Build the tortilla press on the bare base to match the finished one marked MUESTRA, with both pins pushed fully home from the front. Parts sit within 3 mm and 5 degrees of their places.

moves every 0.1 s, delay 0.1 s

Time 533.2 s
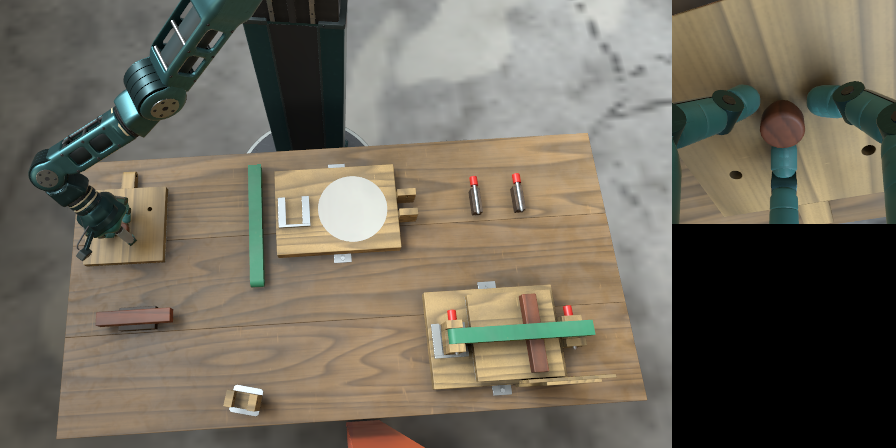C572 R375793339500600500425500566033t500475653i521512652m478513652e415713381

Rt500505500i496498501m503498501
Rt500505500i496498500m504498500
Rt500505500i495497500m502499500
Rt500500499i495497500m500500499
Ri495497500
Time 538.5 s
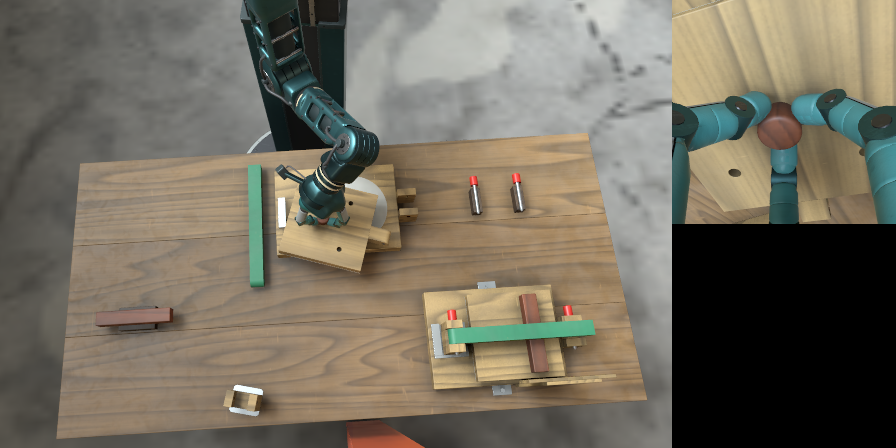C572 R494776348499599489578508562020t500482651i513507651m481511652e467739414

R522499522498484497500t499533478i466482471m540473462
R512499510499492497500t499533478i466482471m540473462
R505499503t499533478i466482471m540473462
Rt499533478i466483471m540473462
Rt499533478i466483471m540472462
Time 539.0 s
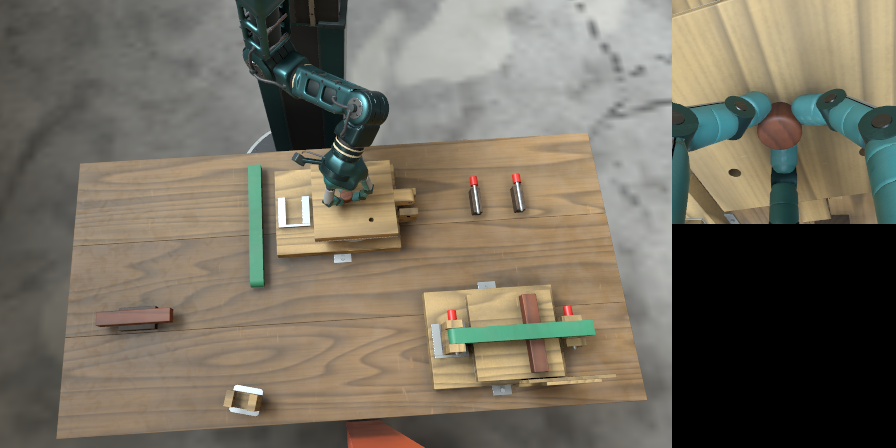C572 R502776356504599487565508576020t500482651i513507651m481511652e462739417

Rt499533478i466483471m540472462
Rt499533479i466483472m540472463
Rt499533479i466483472m540472463
R500498501t499533479i466483472m540472462
Rt498533479i466483472m540472462
Rt498533478i466483472m540472462
Rt498533478i466483472m540472462
Rt498533478i466483472m540472462
R500500500499500500500t498533479i466483473m540472462
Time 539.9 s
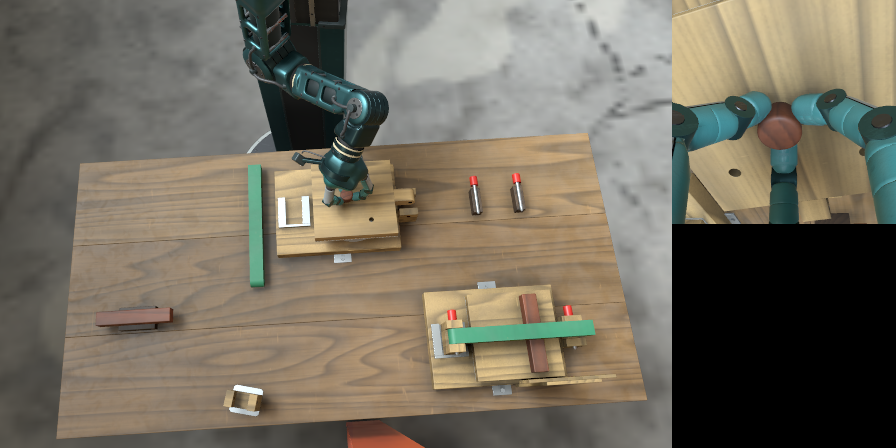C572 R502776356504599487565507576020t500482651i513507651m481511652e462739417

R500504499498500499500t498533479i467483473m540472462
R499507499497500499500t498533479i467483473m540472462
R499507501t498533479i467483473m540472462
R499506502t498533479i467484473m540472462
R500506502502501500500t498533478i467484473m540472461
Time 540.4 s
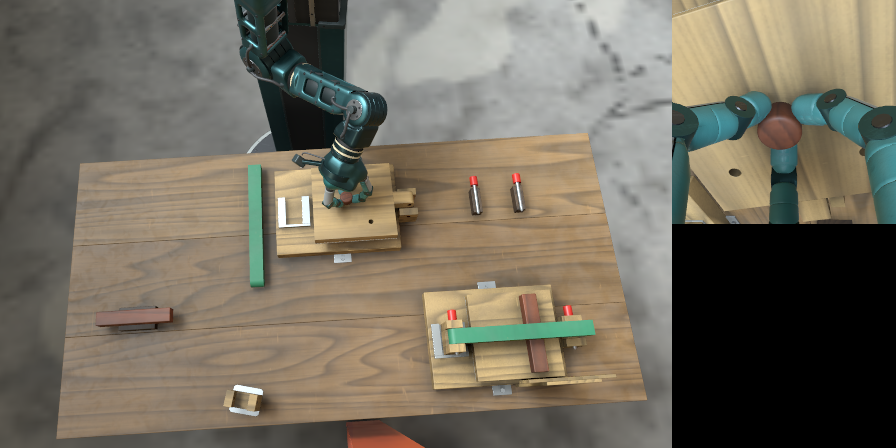C572 R502780356505599484565509576020t500482651i513507651m481511652e460739419

R500506500505501500500t498533478i467484473m540472461
R500506496509500500500t498533479i467484474m540472462
R500508495510499500500t498533479i467484474m540472462
R501510496507500500500t498533479i467484474m540472462
R500508499503500500500t498533479i467484474m540472462
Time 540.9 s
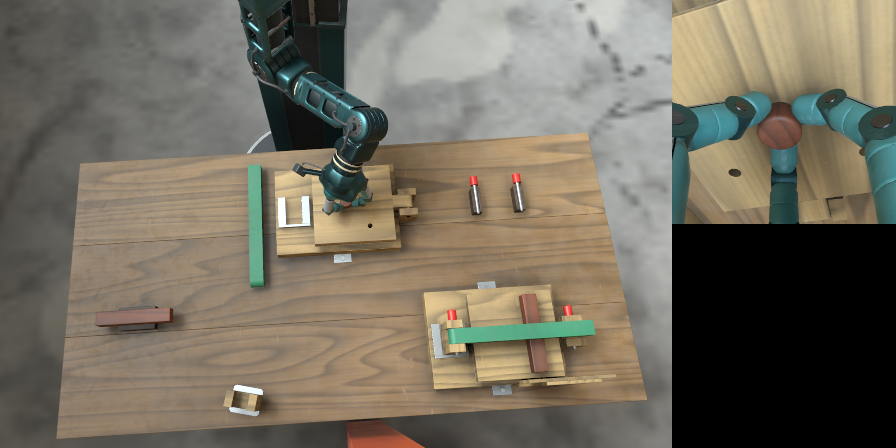C572 R502785355504600497565500576020t500482651i513507651m481511652e465739416

R500503500t498533479i467484474m540472462
Rt498532479i467484474m539472464
Rt498531480i468485476m539472464
Rt498531480i470486477m539472463
R501506500t499517491i483492490m523483485
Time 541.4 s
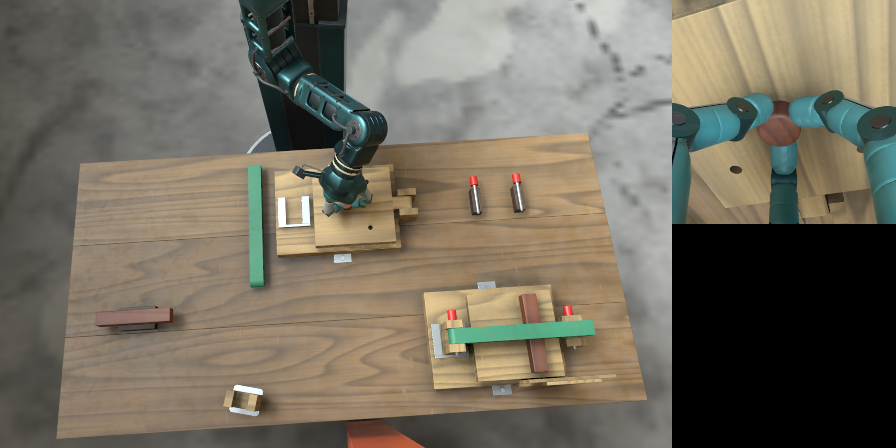C572 R502785355504600497565500576018t500483651i511506650m480511652e465739415

Rt500499500i499500500m501500500
Ri501500500m500500501
Rt500499500i501501500m499500500
Rt500499500i501501500
Rt500498499i501501499m499501499
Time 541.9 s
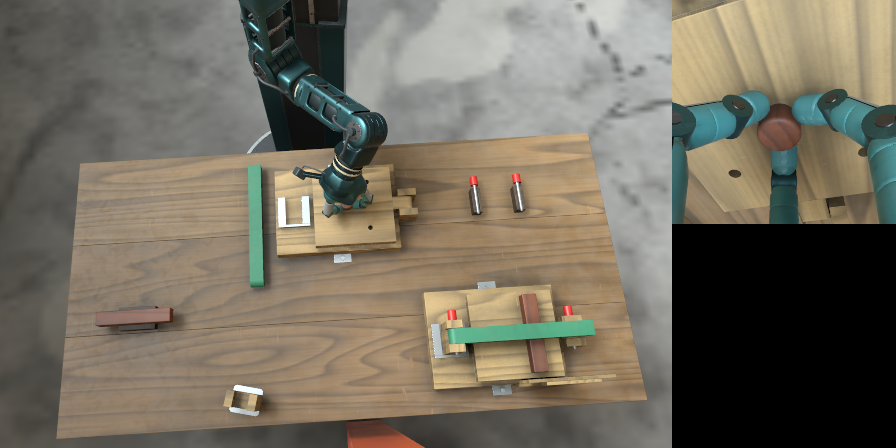C572 R502786354504600497565499576024t500480651i514508651m478513652e465739416

Rt500490501i511506501m493504500
Rt500488501i514508501m492505500
Rt500488502i511506502m492505500
Rt500490501i508505502m499501500
Rt500495501m502499500
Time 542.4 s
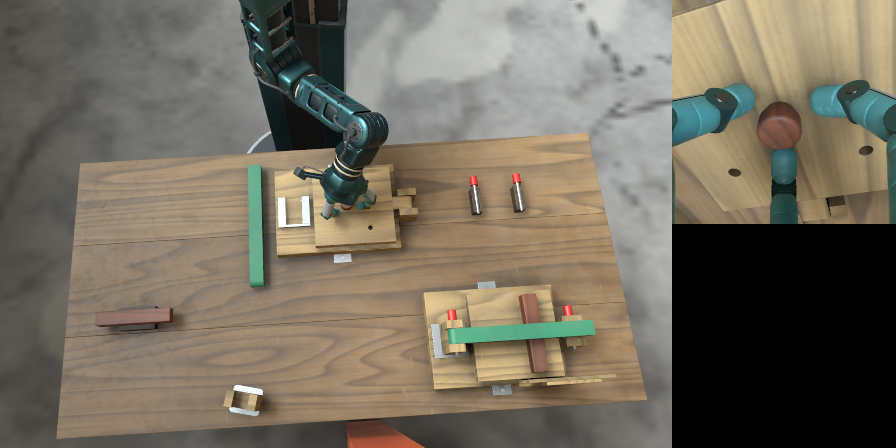C572 R502786354504600497565500576046t500469652i524514651m470517652e465739415

Rt500502500i499500500m504498499
Rt500512497i489494496m513493495
Rt500521493i478487490m522487490
Rt500522491i476486487m524486488
Rt500491503i512507505m492505504
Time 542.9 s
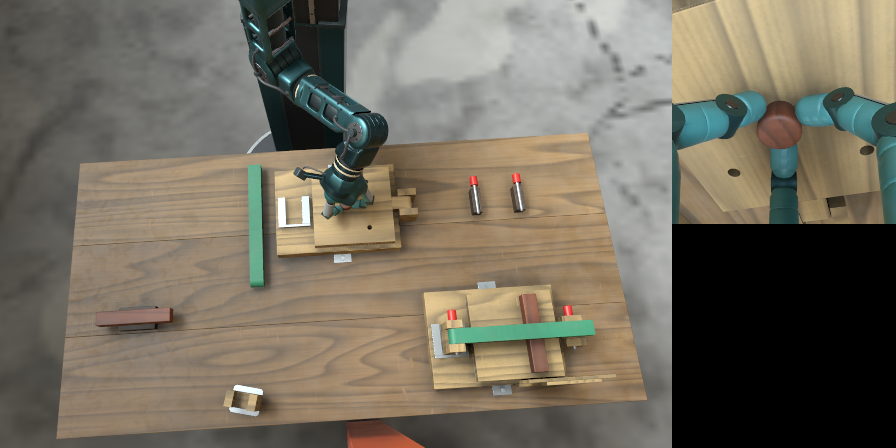C572 R502786354504600497565499576021t500479649i514508647m482510648e465739415

R500498501t500488504i516509506m489506505
R500489501t500486504i519511506m487507505
R504479499500502498500t500492502i510506503m494503502
R519474496496510490500t500499500i502501500m499500500
R533475494492518482500t500502499i497498499m502499499
